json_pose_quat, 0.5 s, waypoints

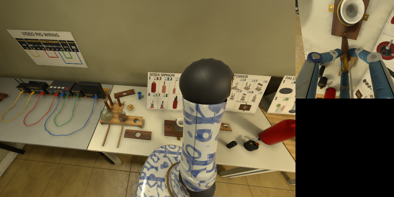R 386 -118 1001, 0 0 -100, 95 -30 0, 16, tips 0 -15 146, 15 9 146, -14 8 146. Base. Camera 17 158 1601, 63 6 -77, 10 -100 0
{"arm": {"position": [0.386, -0.118, 1.001], "rotation": [0.002, 0.806, 0.591, 0.000], "gripper": 0.016, "thumb": [0.000, -0.015, 0.146], "index": [0.015, 0.009, 0.146], "middle": [-0.014, 0.008, 0.146]}, "base": [0.000, 0.000, 0.000]}

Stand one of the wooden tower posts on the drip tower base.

{"arm": {"position": [0.384, -0.108, 0.995], "rotation": [0.001, 0.806, 0.592, 0.008], "gripper": 0.001, "thumb": [0.000, -0.001, 0.139], "index": [-0.002, -0.003, 0.135], "middle": [0.004, -0.002, 0.136]}}
